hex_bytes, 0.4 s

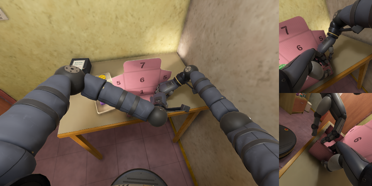R 133 616 427, -16 99 -4, -95 -17 -25, 8, tips 15 37 123, 21 60 125, 4 60 124, -12 60 121, -28 59 109. L 131 558 354, 32 92 22, 8 21 -97, 21, tips 15 -29 124, 21 -65 126, 4 -64 125, -13 -66 122, -28 -67 109. Base. Head 3 52. Camera 1442, 0 79 61, 100 0 0

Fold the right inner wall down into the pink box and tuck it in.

8138506707F77F8875C457FF79680E8018618037FF84380C80085C8007FF8838007177B95EE6FA73E9576B480090B8008006F47F380073180080071A8007F36F4801800800800800800
